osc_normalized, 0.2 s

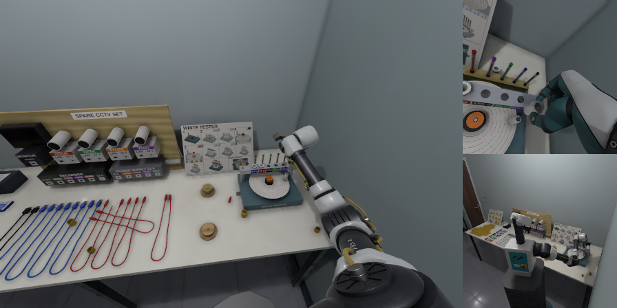R 501 -585 208, 0 0 -100, 75 -67 0, 11, tips 15 28 124, 16 64 125, 7 45 63, -10 42 57, -22 42 51. Base. Camera 70 -45 738, 70 -35 -62, -45 -89 0

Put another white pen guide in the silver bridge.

[0.143, 0.134, 0.036, -0.008, 0.004, 0.010, 1.00, 0.000, 0.000, 0.000, 0.000, 0.000, 0.000, 0.000, 0.000, 0.000, 0.000, 0.000, 0.000, 0.000, 0.000, 0.000, 0.000, 0.000, 0.000]
